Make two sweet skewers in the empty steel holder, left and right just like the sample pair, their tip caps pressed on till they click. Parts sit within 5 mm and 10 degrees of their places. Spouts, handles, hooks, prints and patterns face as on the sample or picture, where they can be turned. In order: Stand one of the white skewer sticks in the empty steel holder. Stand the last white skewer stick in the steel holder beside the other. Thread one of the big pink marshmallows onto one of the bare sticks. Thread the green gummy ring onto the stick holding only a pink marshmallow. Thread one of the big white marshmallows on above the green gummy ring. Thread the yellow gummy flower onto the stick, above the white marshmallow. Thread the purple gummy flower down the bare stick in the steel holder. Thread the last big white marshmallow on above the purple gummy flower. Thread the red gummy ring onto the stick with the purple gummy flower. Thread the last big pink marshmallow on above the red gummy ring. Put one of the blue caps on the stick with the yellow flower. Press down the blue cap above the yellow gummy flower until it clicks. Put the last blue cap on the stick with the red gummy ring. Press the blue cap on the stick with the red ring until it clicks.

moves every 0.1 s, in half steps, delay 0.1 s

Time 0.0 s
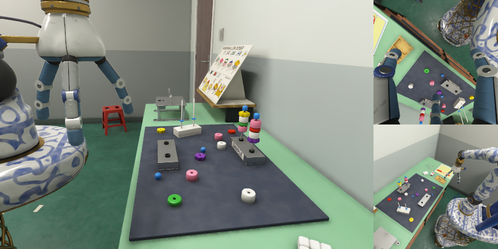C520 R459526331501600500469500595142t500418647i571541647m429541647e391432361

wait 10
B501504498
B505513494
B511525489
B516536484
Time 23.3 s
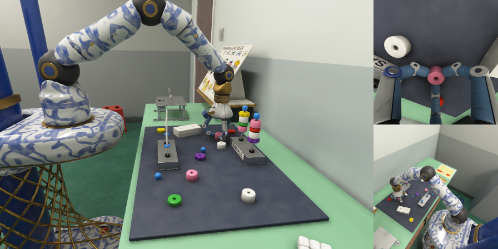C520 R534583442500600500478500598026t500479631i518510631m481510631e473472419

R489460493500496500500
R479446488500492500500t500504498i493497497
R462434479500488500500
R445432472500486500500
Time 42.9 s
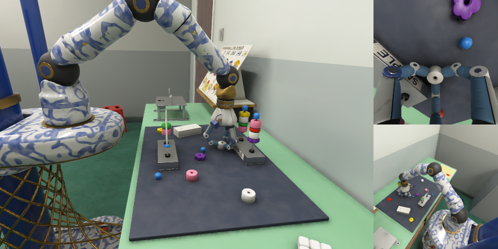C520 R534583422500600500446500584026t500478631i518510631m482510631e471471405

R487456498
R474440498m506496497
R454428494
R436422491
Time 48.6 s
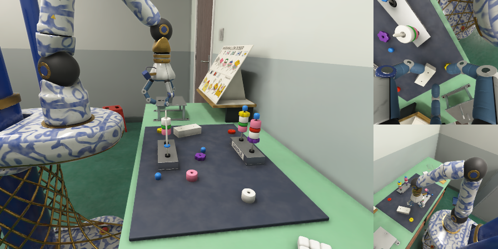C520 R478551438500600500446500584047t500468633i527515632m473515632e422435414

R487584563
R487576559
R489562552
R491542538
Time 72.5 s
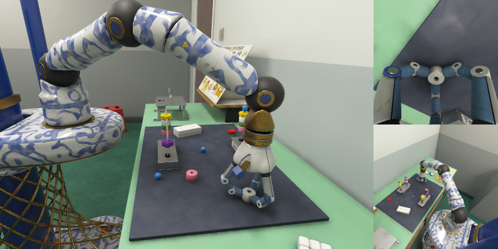C520 R540583353501600500461500592026t500479631i519511631m482510630e469488374

R489456510500502500500
R477442520
R458434532500502500500
R441432546500504500500
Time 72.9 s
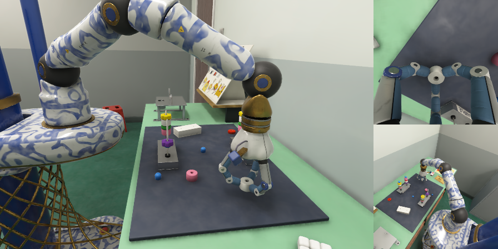C520 R538574355501600500462500592026t500479632i518511632m482510631e465479376

R431434554
R426440557501504502500
R425446560
R423448561501502502500
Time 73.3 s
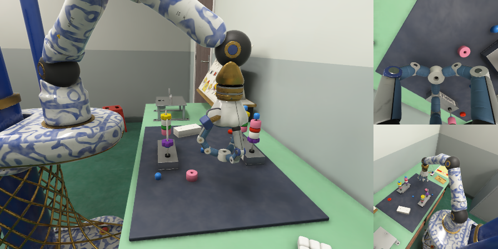C520 R524561365502600499464501593026t500479632i518511632m482510631e453459382

R423450561501504502500
R423452562
R423452562501504504500
R425452560
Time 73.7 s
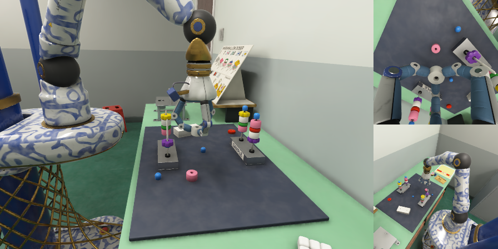C520 R507550378502600499467502594026t500479632i518511632m482510631e438444392

R433454553503502501500
R445460543503502501500
R460468532
R475476521
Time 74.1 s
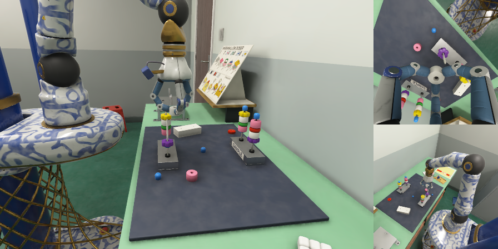C520 R492540390502600499469501595026t500479632i518511632m482510631e423436403

R489486510
R497496503501502502500
hold
hold
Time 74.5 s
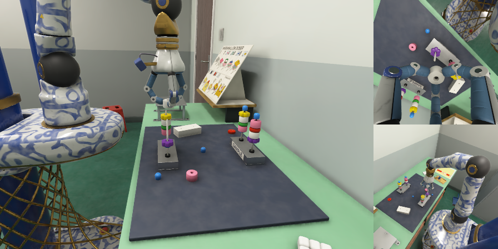C520 R489537392501600500469501595026t500479632i518511632m482510631e418435406

R497516490
R493532483
R496534487
R498530494
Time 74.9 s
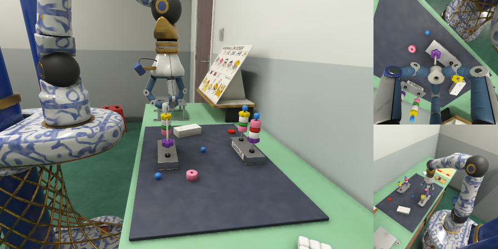C520 R488541391501600500470500595026t500479632i518511632m482510631e420435405

R497532499
R499534498
R500522500
R500510500
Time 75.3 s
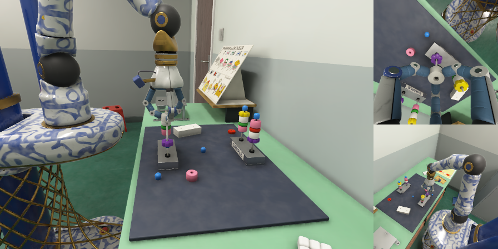C520 R488548390501600500470500595026t500479632i518511631m482510631e423436402

hold
hold
R501528502
R499554504
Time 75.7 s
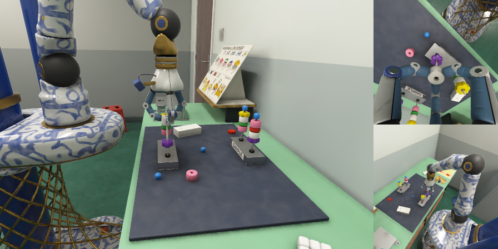C520 R488549390501600500470500595026t500479632i518511631m482510631e424437402

R499564504
R499562504
R499546504
R501526502
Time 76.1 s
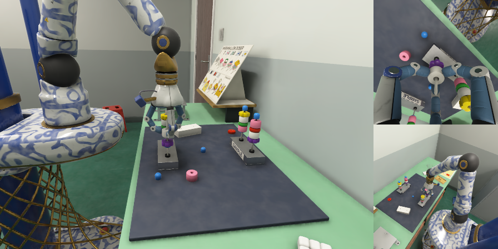C520 R488560390500600500470500595026t500479632i518511631m482510631e431440398

hold
hold
hold
Rt500502499i497498499m503499499
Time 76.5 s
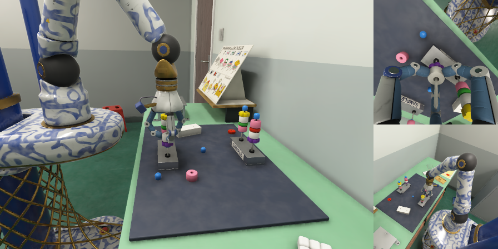C520 R488563391501600500470500595026t500479631i518511631m482510631e433441397

R498504501t500501500i499500500m501500500
R500500500t500499500i501500500m499500500
R500494500t500498500i501501500m499501500
R500482500t500497500i502501500m498501500
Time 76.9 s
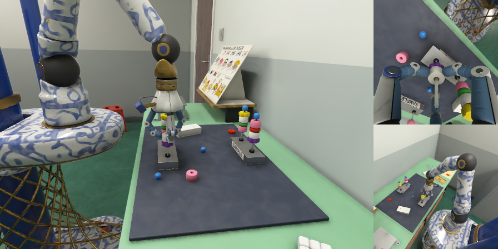C520 R488563391501600500470500595028t500478631i519511631m481511631e432441397

R500466500t500497500i502501500m498501500
R500444500t500493501i506503501m494504501
R506432504
R528444529m495503501
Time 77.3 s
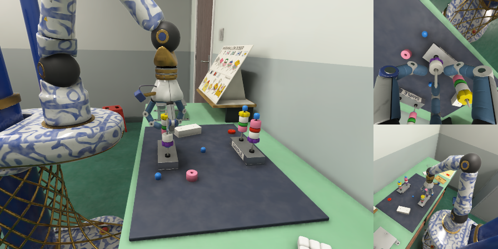C520 R488554391501600500470501595038t500473632i523513632m477513632e428438400

R556464556
R571486570
R572500574
R573506575t500499500
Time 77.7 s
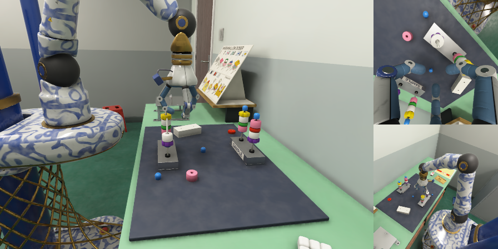C520 R499547403500600500470500595044t500470632i526515632m474515632e430438402

R573510575
R573514575
R572516574
R572518574
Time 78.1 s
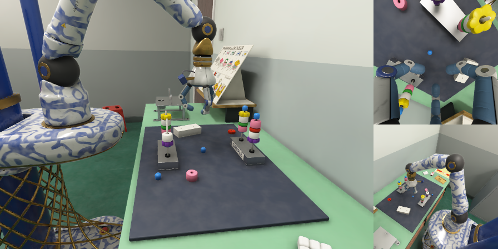C520 R515549420500600500470500595045t500469632i526515632m474515632e444445404

R572522574
R569524572
R569528570
R571532570
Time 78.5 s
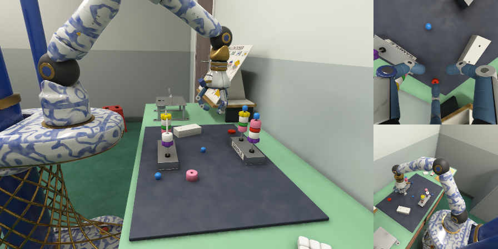C520 R530554436500600500470500595045t500469632i526515632m474515632e459455410

R569536570
R566544567
R562550562
R552554551
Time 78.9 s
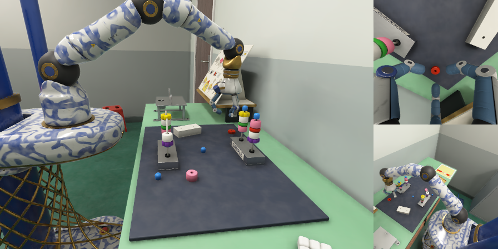C520 R544563452500600500470500595045t500469632i526515632m474515632e472471420

R539554536
R523546520
R511534509
R503516503
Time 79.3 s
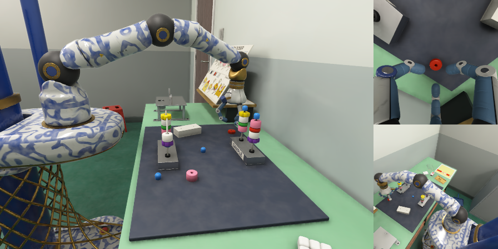C520 R551573459500600500470500595045t500469632i526515632m474515632e479487428

hold
R501500497
hold
hold
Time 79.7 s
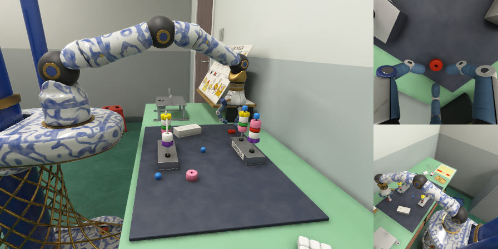C520 R551575459501600500470500595045t500469632i526515632m474515632e479488428

R497508499500506500500
R497520499500510500500
R500532500500512500500
R500534500500510500500
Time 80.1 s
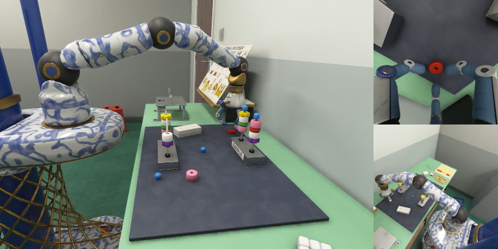C520 R551578459501600500474500597045t500469632i526515632m474515632e480489428

R500530500500506500500
R500522500
R500512500
hold
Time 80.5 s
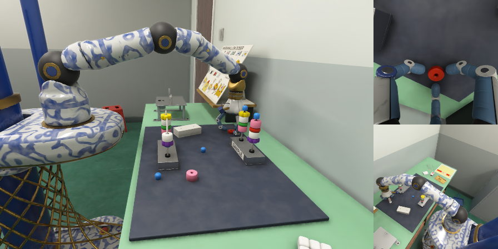C520 R551584459500600500478500598045t500469632i526515632m474515632e481492429

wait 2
R500502500t500504500i496497500m504497500
Rt500510500i491495500m509495500
R500502500t500510500i490494500m510494500
Rt500501500i499500500m501500500
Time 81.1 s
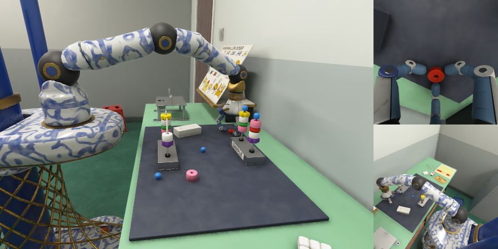C520 R551584459501600500478500598036t500473632i522513632m477513632e481493429

Rt500500499i498499498m502499498
hold
Rt500503499i496498498m504498498
R500498500
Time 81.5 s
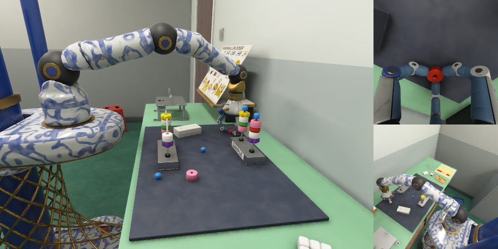C520 R551584459501600500478500598029t500477632i519511632m481511631e481493429

R499488498
R497476497t500503499i497498499m503498499
R487460487t500503499i496498498m504498498
R475446474500502500500t500504499i495497498m505497498
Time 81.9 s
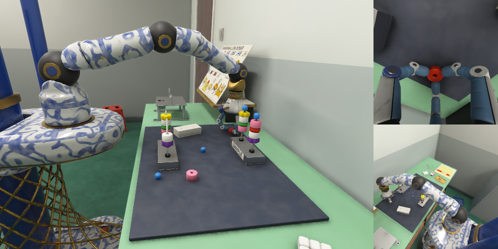C520 R551582459501600500478500598027t500478632i518510632m481511631e480491428

R456440455t500505498i494496497m506497497
R444440442500502500500m506496497
R435444435t500505497
R431450430501502502500
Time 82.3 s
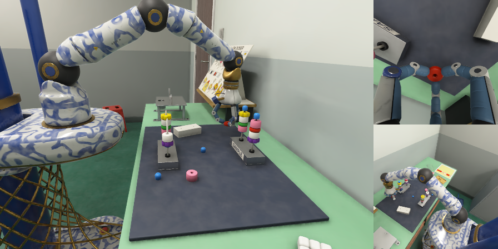C520 R542570450502600500479500598027t500478632i518510632m482511632e473474421

R431456428501504502500
R430458426
R428460426499502503500
R428462426499502503500
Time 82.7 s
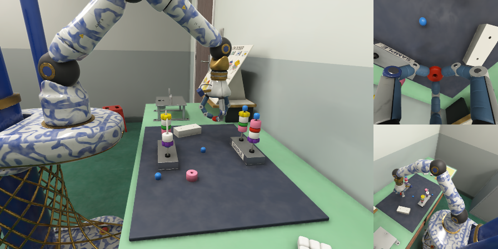C520 R528560434502600501481500598027t500478632i518510632m482511632e460457411

R430464426
R430464426501502502500
R428464426501504502500
R428464426499504503500
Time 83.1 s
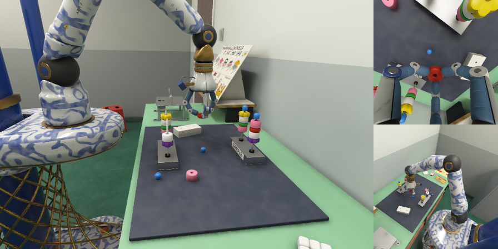C520 R513553418502600500483500599027t500478632i518510632m482511632e445445405

R430462426
R432462427501502502500
R437464436501502502500
R447468448
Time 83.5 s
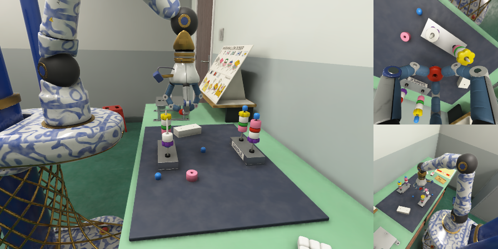C520 R498545402502600500485500599027t500478632i518510632m482511632e429438404

R462474462499502503500
R477482474
R489490487
hold
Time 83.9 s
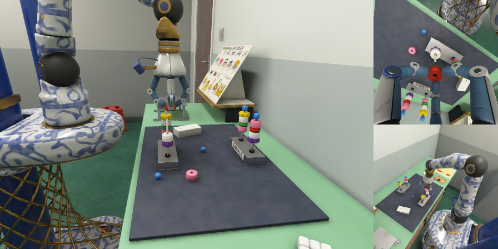C520 R489539392501600500486500599027t500478632i518510632m482511632e420435406

hold
hold
R496516499
R492530496
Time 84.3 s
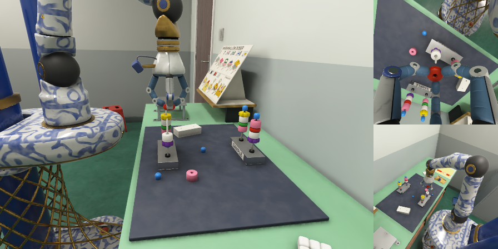C520 R489539392501600500486500599027t500478632i518510632m482511632e420435406

R495530497
R496526499
R498528501
R500528500
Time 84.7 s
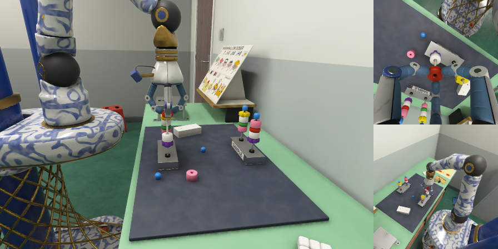C520 R488545392501600500486500599027t500478632i518510632m482511632e422436404

R500518500
hold
hold
hold
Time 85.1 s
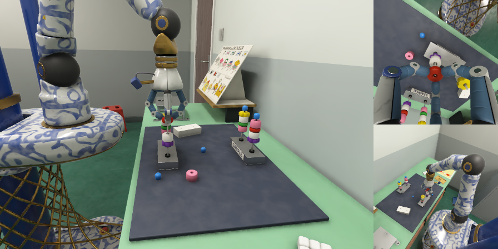C520 R488548392501600500486500599027t500478632i518510632m482511632e424436403

R500520500
R500536500
R499544498
R498544501
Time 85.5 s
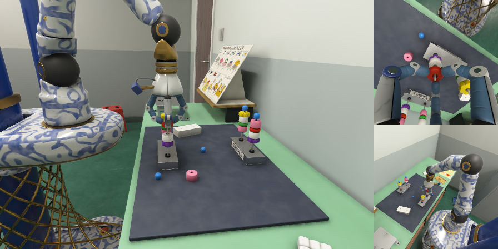C520 R488553391501600500486500599027t500478632i518510632m482511632e426437402

R498534501
R500522500
hold
hold
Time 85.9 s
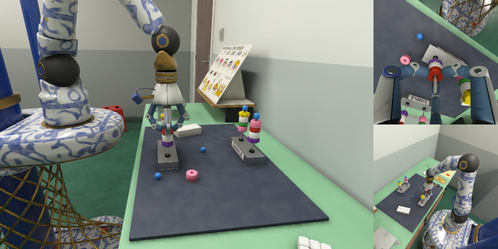C520 R487558391501600500486500599027t500478631i518511632m481511632e430439400

R500508500
hold
Rt500504499i495496497m505497497
R500506500t500501500i498499499m502499499
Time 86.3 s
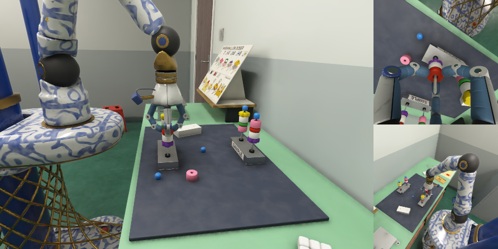C520 R487558391501600500486501599027t500478631i518511632m481511632e430439400

R500502500t500499500i501500500m499500500
R500500500t500498500i501501500m499501500
R500496500t500497500i502501500m498501500
R500484500t500497500i503502500m497502500
R500468500t500494501i506503501m494503501
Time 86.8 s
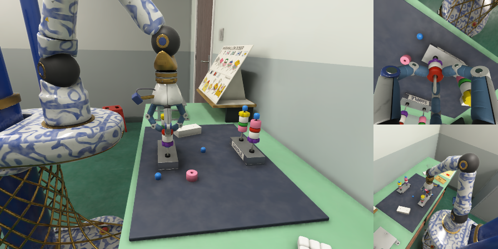C520 R487558391501600500486500599030t500476631i519512632m481512632e429439400

R499454492i506503501m494503501
R502452479
R507484456t500498501
R515524434i502501500
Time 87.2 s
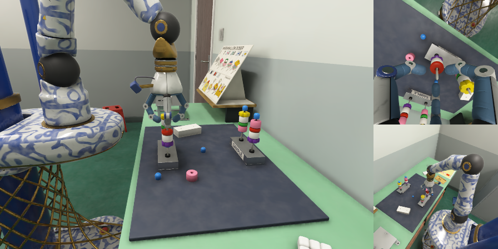C520 R487549389501600500486500599042t500471631i525515633m475515632e424437402

R524552431e546528441
R531564440
R540570456
R547572470
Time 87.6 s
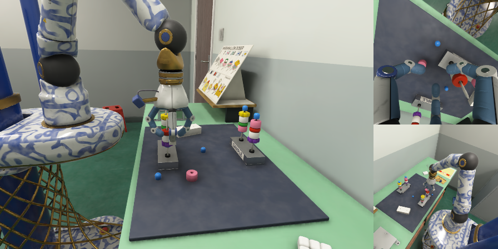C520 R492558376500600500486500599045t500469632i527516633m474515632e433442391

R550564486
R547552497
R537536503
R525522505
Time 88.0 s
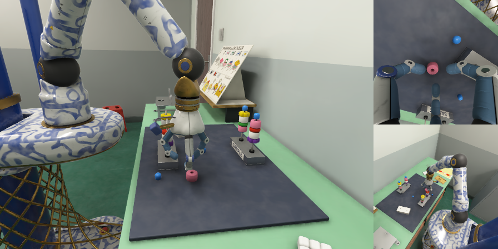C520 R503572372500600500486500599045t500469632i527516633m474515632e446452384

R512510505
hold
R500500500
hold
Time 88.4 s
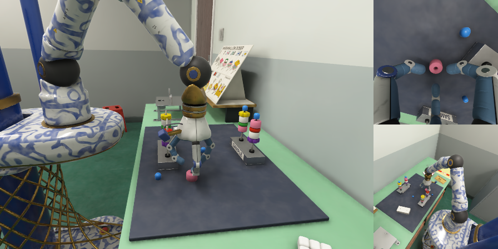C520 R506575372500600500486500599045t500469632i527516633m474515632e450455384

R500502500
R500518500
R500534500
R500536500
R500528500
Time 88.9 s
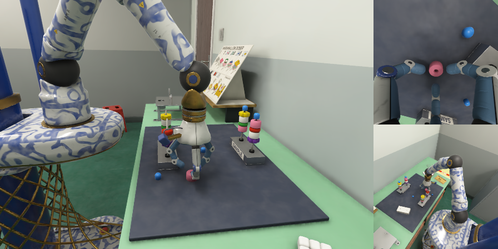C520 R506579372501600500486500599045t500469632i527516633m474515632e451457383

R500514500
hold
hold
R500502500t500501500i498498500m502499500
